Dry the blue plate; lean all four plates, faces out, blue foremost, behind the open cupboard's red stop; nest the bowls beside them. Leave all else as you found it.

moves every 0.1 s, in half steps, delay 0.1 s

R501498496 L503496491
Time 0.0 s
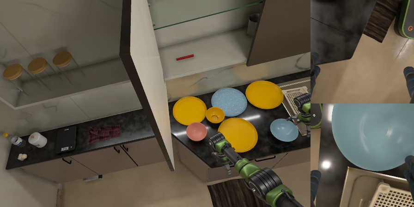C556 R673842404500600500453500588126t500425646i512574647m488574647e686758340 L541836349500600500547500412126t500575645i512426647m488426647e568739297

L503496494501502501500
L503494497502506504500
R500496497 L504494504502514510500
L504496510502522516500
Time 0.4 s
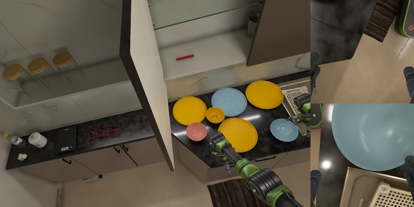C556 R673842404500600500453500588126t500425646i512574647m488574647e686758340 L541836350499600500546501411126t500575645i512426647m488426647e569739297

L505496518502532521500
L505496527503540525500
L505496532504546531500
L504498534505548532500
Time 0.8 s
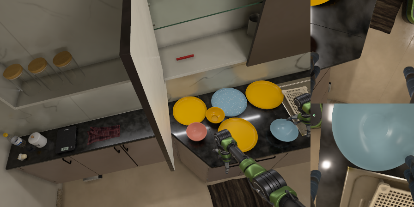C556 R673842404500600500453500588126t500425646i512574647m488574647e686757340 L541836353490599502532505405126t500575645i512426647m488426647e574743296

L504498531504546531500
L502496527504542528500
L502496518502532521500
L502498513502524516500
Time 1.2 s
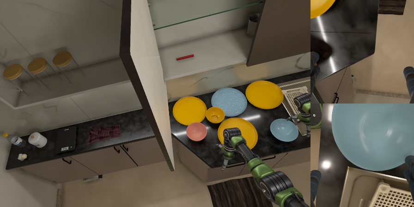C556 R673842404500600500453500588126t500425646i512574647m488574647e686757340 L541836359474596509505510401126t500575645i512426647m488426647e581748295

L500498506502514510500
hold
hold
hold
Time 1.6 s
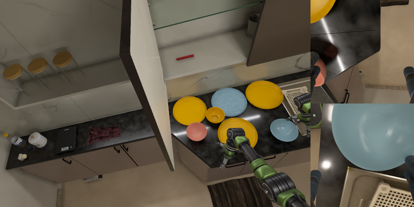C556 R673842404500600500453500588126t500425646i512574647m488574647e686757340 L541836362469594512494511401126t500575645i512426647m488426647e584750295

L501496496
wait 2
R498496496 L498498493500502500500t500499500i500501500m500501500
R486494500500496506500 L487498490500506500500t500491500i500509500m500509500
R469490506499490510500 L470500485500510500500t500488500i500512500m500512500
R438484510498478523500 L440500476499518501500t500489500i500511500m500511500
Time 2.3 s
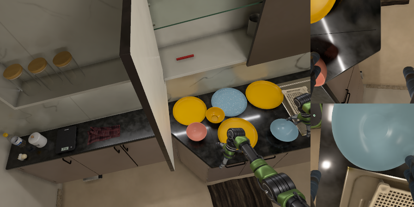C556 R673842404499600500452500588126t500425646i512574647m488574647e686757340 L541836362469594513493511401126t500573646i512429647m488429647e584750294

R408480512497468533500 L413500467499528501500t500489500i500511500m500511500
R377474510497458547500 L380498458499538501500t500489500i500511500m500511500
R356470504499452554500 L360496447497548503500t500489500i500511500m500511500
R346468491500448561500 L344494438497552506500t500489500i500511500m500511500
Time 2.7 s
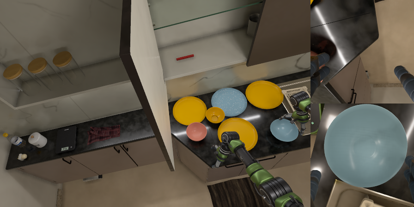C556 R660840407484599497440493580126t500425646i512574647m488574647e682752345 L529836358470594516479510403097t500558646i512443647m488443647e580754289

R342468480503446564500 L343490430497556506500t500489500i500511500m500511500
R345468469507446565500 L341486426499556507500t500489500i500511500m500511500
R346466462513446565500 L345482422497558509500t500497500i500503500m500503500
R349466450516446565500 L347480418497558509500t500487498i500510499m500510499
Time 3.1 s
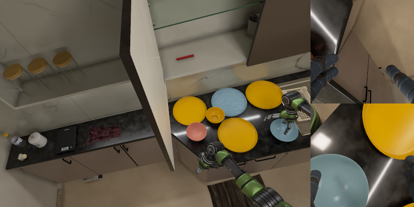C556 R633835405454588488426469559126t500425646i512574647m488574647e675746348 L504836348475594523451509413071t500545646i512456647m488456647e571759279

R351466444520446563500 L349478415497558511500t500498500i500501500m500501500
R355468434523446563500 L349474412499558513500t500487498i500510499m500510499
R358472426526448563500 L352472409499558513500t500503500i500499500m500499500
R362474416530450564500 L358470406499558516500t500503500
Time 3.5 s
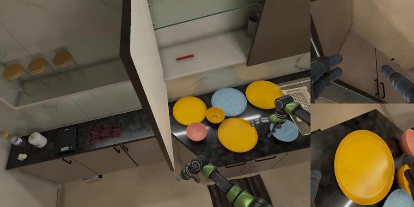C556 R611831398433572479427442536126t500425646i512574647m488574647e670750342 L482833337479593529429505430059t500538645i512462647m488462647e563761269

R365478407531454566500 L363470406499558518500
R370480399534456566500 L379472410498552520500
R374478397536460564500 L395472419499544518500
R387478401534464560500 L421476438500534517500
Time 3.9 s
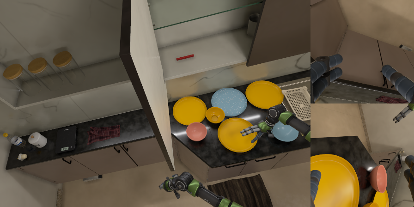C556 R585826383418547466450413502126t500425646i512574647m488574647e667757333 L456829321482592535408498460061t500540645i512461646m488461646e553759261

R401476409532470553500 L446482455499524513500
R426480427525476540500 L470488474500514508500
R449482449518484531500
R472488471
